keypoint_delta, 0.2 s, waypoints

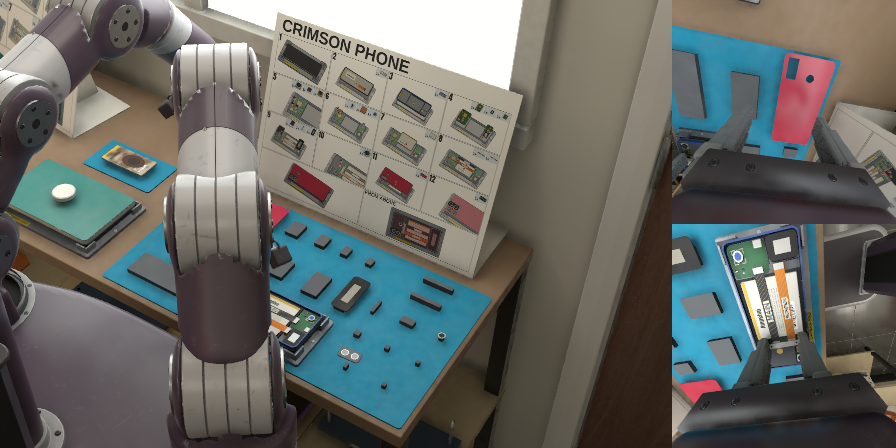R -130 1027 979, 0 100 0, -54 0 -84, 39. L -167 999 1184, 1 100 0, 54 0 84, 84. Base. Camera 1066, 1 67 74, 100 -1 0

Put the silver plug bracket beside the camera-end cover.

R500502499502500507497500496 L500500500 B500499500
